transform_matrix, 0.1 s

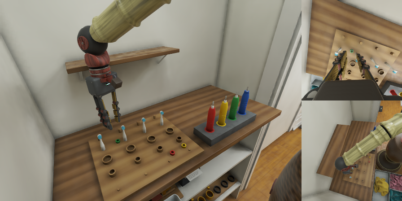R 672 348 120, -1 0 -100, 18 -98 0, 33. Base. Camera 220 510 432, 70 -54 -47, -64 -76 -7
matrix: 0.984 0.180 -0.006 0.672 0.180 -0.984 0.003 0.348 -0.005 -0.004 -1.000 0.120; gripper: 0.033
base: 0.000 0.000 0.000

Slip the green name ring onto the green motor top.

matrix: 0.984 0.180 -0.007 0.671 0.180 -0.984 0.001 0.348 -0.006 -0.003 -1.000 0.112
